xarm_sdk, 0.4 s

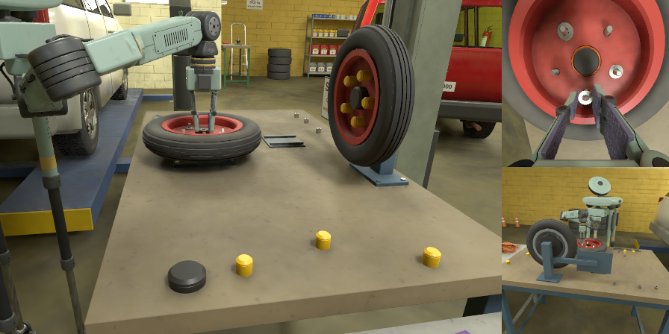R 638 62 111, 0 1 -100, 94 33 0, 24. Base. Camera 885 -872 357, -12 93 -35, 99 14 3
arm.set_servo_cartesian([637.9, 62.4, 110.9, -180.0, -0.3, 109.2])
arm.set_gripper_position(172)
base.move(0.0, 0.0, 0.0)

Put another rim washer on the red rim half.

arm.set_servo_cartesian([638.0, 63.0, 101.9, -179.7, 0.1, 109.2])
arm.set_gripper_position(131)
base.move(0.0, -0.2, 0.0)
